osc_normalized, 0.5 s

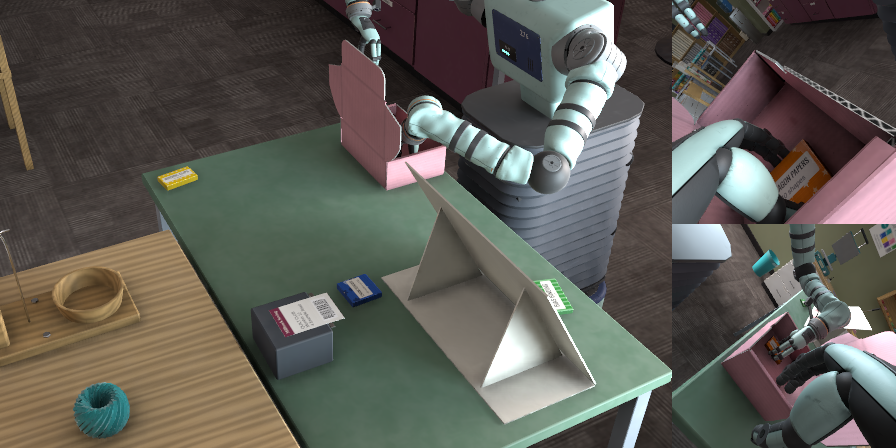R 436 -205 955, 21 7 -98, 1 100 7, 45, tips 13 11 104, 18 68 105, 4 68 106. L 476 54 815, 1 0 -100, 2 100 0, 49, tips 12 -8 104, 18 -69 105, 4 -70 105. Base. Camera 1421 1503 1901, -37 -71 -59, -88 47 0

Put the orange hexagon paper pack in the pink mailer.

[0.002, 0.003, -0.002, 0.000, 0.000, 0.000, -0.12, 0.000, 0.000, 0.000, 0.000, 0.000, 0.000, 0.000, 0.000, 0.000, 0.000, 0.000, 0.003, 0.000, 0.000, 0.000, -0.58, -0.010, 0.194, 0.022, 0.004, -0.146, 0.012, 0.000, -0.105, 0.005, 0.000, 0.000, 0.000]
